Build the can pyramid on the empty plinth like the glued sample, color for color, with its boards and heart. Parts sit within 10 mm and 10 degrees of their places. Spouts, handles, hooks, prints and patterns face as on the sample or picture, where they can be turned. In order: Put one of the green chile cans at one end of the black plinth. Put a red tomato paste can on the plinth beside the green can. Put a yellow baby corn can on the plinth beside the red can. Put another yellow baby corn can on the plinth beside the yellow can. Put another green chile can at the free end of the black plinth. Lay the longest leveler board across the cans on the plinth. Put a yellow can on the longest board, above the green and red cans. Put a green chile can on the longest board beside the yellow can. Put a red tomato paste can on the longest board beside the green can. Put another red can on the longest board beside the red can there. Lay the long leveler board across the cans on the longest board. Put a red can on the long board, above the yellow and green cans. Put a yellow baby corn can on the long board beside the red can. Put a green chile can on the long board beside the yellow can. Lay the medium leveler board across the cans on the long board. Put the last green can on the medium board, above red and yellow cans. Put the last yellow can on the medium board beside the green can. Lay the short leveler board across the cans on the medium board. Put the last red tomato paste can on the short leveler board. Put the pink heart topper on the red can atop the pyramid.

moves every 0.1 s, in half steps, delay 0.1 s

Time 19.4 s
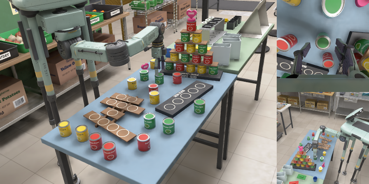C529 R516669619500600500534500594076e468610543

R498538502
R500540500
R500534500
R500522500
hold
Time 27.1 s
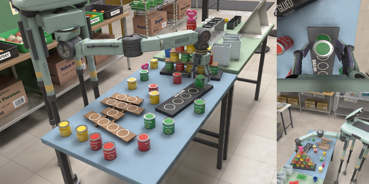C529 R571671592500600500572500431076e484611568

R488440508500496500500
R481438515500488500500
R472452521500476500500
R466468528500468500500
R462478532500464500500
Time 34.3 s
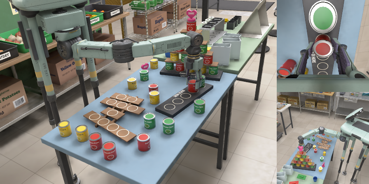C529 R559674580500600500573500431054e474610550

hold
R500500500
hold
R500498500
R500484500
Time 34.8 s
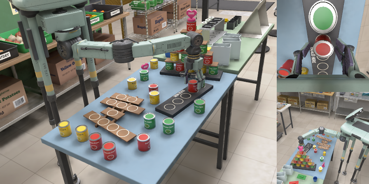C529 R559674580500600500573500431076e474610550

R498468500
R490448498500498500500
R481438494500496500500
R469446490500484500500
R460462487500472500500
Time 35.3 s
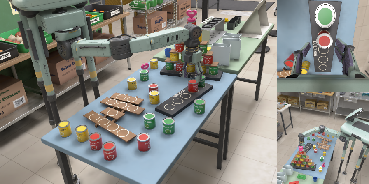C529 R556662579501600500574499433076e472605549

R452474485500466502500
R452480485500464502500
R452486487502462500500
R452488485502462500500
R450490485500462502500
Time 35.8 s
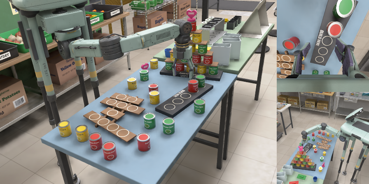C529 R543656575501600500592499461076e462601539

R450494487500464502500
R450498487500464502500
R450500485500462502500
R450504485502462502500
R450508485502464500500e459516470
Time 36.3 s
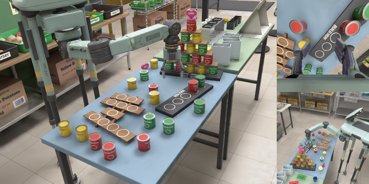C529 R530655571500600500600500495076e451600530

R450512485500464500500e460518472
R450514487500464502500
R454514487500464502500
R454518487500462500500
R454522485500464500500
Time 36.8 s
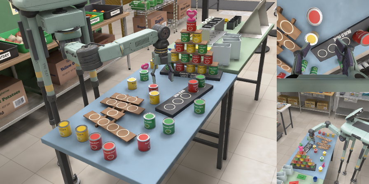C529 R516658567500600500596500529076e440604522

R458524486500468502500
R463530489500476502500
R471534493502486502500
R483530495
R492522499
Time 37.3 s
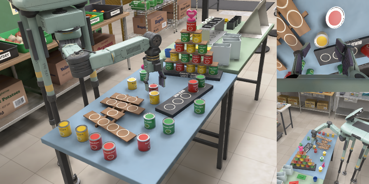C529 R507666564500600500587500550076e430609518

R498510500
hold
hold
R500514500498500500500
R500530500
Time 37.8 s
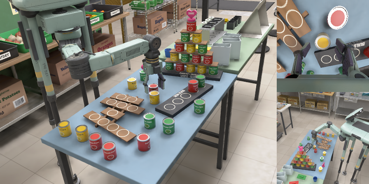C529 R506669564500600500587500550076e429611517

R500540500
R500542500
R500534500
R500522500
R500510500
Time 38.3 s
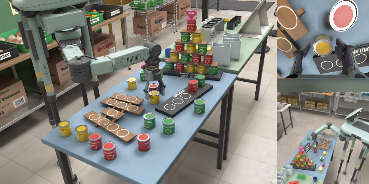C529 R506678564500600500587501550076e430615517

hold
hold
hold
R500500500500500500460
R500500500500500500460
R500500500500500500460
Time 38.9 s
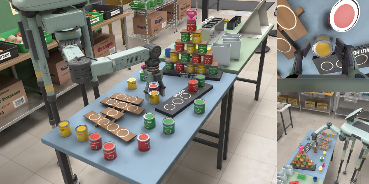C529 R506679564500600500587500550073e430615517

R500500500500500500460
R500500500500500500460
R500500500500500500460
R500500500500500500490
R500500500500500500490
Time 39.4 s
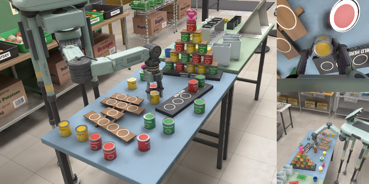C529 R506679564500600500587500550053e430615517

R500490500500500500490
R500476500
R506458501500504498500
R518442501500510500500
R528444501500520500500
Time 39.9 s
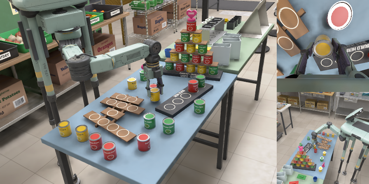C529 R507672564500600500588500548052e430613517

R534456502500530500500
R534468502500538500500
R536474505500540500500
R538480503500540500500
R540482503500538500500
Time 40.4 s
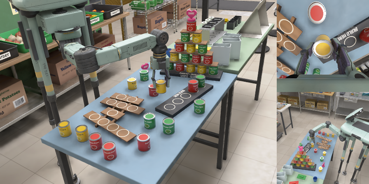C529 R516663565500600500598501519052e437606521

R542484504500540498500
R540490503498538498500
R540494503498538500500
R542496504500538500500
R544500504500540498500
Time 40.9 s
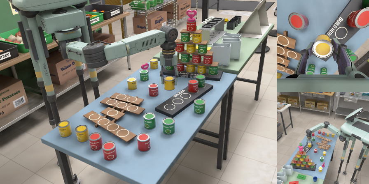C529 R527660566499600500598501483052e446603526

R544504502500540498500
R542506502500538500500
R540508503500538500500
R540512505498538498500
R538516503498538498500
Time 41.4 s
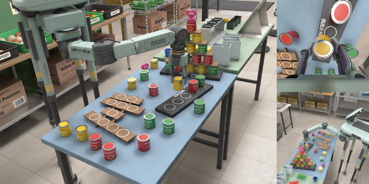C529 R539661567499600500586501449052e455604532

R536520503500532500500
R532528502500522500500
R524528502500514500500
R512524502
R504514501
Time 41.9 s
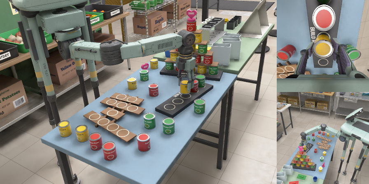C529 R547668568499600500572501431052e462607537

hold
R500500500
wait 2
R500510500
R500520500500500498500
R500522500
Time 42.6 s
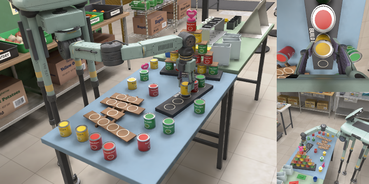C529 R547670568499600500572500431052e462608537

R500516500e502516498
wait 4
R500502500
hold
hold
R500502500498500500524
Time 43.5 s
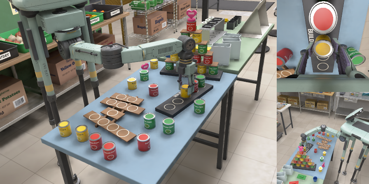C529 R547674568500600500572500431052e462611537

hold
hold
hold
hold
hold
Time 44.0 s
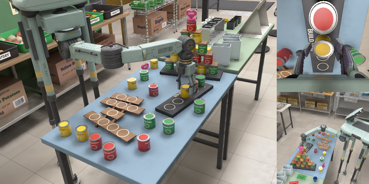C529 R547674568500600500572499431072e462611537

R500492500
R500474500
R492454497
R482440489
R460440476500506500500
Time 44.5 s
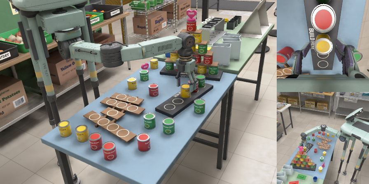C529 R547669567500600500572499431076e461608537

R434448461502514500500
R412462449502522502500
R403476443500530502500
R400488445500536502500
R400492445502538502500
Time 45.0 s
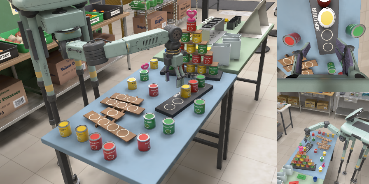C529 R528657557501600499561499421076e444600525

R401496443502536502500
R401498443500536502500
R399498441500538502500
R399500441502538500500
R399502443502538500500e388502490
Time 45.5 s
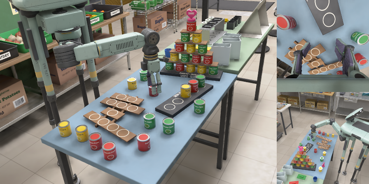C529 R502655542500600499531499405076e416597516

R400504445500536502500e393506497
R399508443500538502500
R401510443502536502500
R401510443502536502500
R401510443500536502500
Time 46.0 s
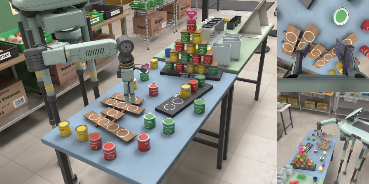C529 R475657526500600500497500400076e385599515

R401512443500538500500
R401514443500536500500
R401514443500536502500
R401516443500538502500
R404518446500534502500
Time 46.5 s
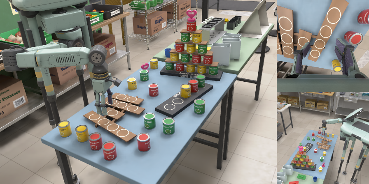C529 R448660511501600500463500407076e359600524

R406522446500528502500
R419524455500518502500
R439524466500510500500
R460522476
R480518486
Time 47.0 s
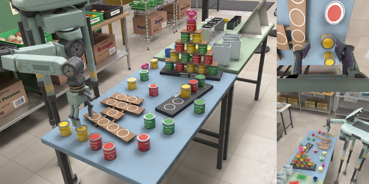C529 R425666498501600500443501418076e342604535

R491514494
hold
hold
hold
hold
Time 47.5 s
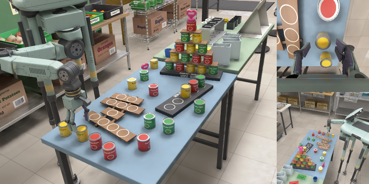C529 R423669496500600500443500418076e341605535

R500514498
R502528498
R502540500e503522494
R500540500e501526496
R500534500
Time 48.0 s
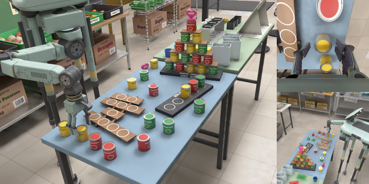C529 R423675496500600500443500418076e342608534

R500522500
hold
hold
hold
R500500500500500500460
R500500500500500500460
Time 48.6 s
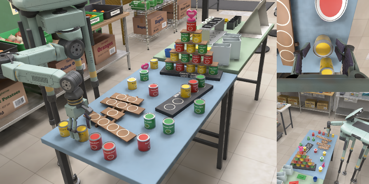C529 R423679496500600500443500418076e341611534

R500500500500500500460
R500500500500500500460
R500500500500500500460
R500500500500500500460
R500500500500500500490
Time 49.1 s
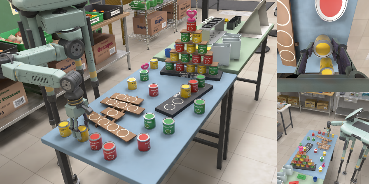C529 R423679496500600500443500418053e341611534

R500500500500500500490
R500500500500500500490
hold
R500492500
R500478500
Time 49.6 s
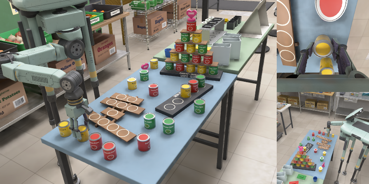C529 R423679496500600500443500417052e341611534

R508454503
R522434512500498502500
R544430524500490502500
R570438537500478500500
R587454545500470500500
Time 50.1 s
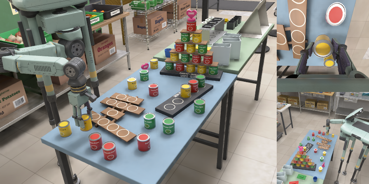C529 R430664500499600500448499415052e345604532

R595466548500464500500
R598476551500462500500
R600482553502462498500
R600486553502460498500
R598490551500462498500
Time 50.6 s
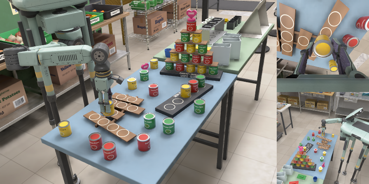C529 R458657515499600500483500402052e368598520

R600492551500462498500e597502469
R598494551500462500500e600506474
R598496551500462500500
R600500553500460498500
R600502553500462498500
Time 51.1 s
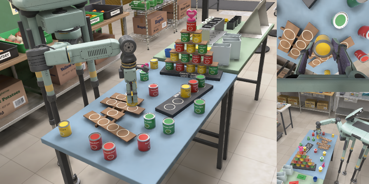C529 R485656529499600500519500402052e397599514

R597504550500462498500
R597506548498462498500
R597510550498462498500
R598512551500462498500
R597514550500462498500
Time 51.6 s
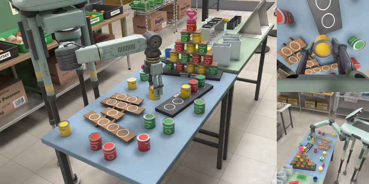C529 R509658542499600500549500413052e420600516

R595520548500466498500
R593528548498470500500
R578532539498478500500
R558536529500488498500
R534532516500496498500
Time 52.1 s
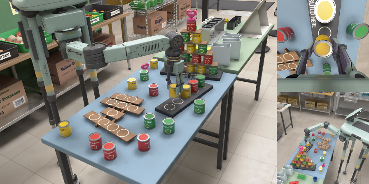C529 R532665554499600499571500429052e446604525

R515526505
R504514501
R500506500
hold
hold
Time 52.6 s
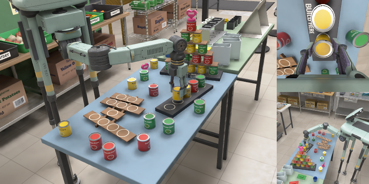C529 R535670555500600500571500430052e450608528

hold
R500510500
R500520500
R500522500
R500514498500500498500
R500506498
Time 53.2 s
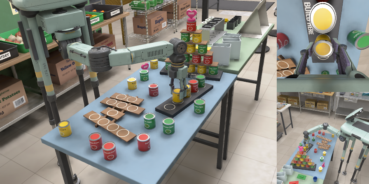C529 R535673555500600500571500430052e450609527

hold
hold
R498502500500500500524
hold
hold
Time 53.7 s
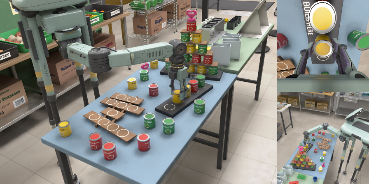C529 R535674555500600500571500430053e450610527

hold
hold
hold
R502492500
R502476500
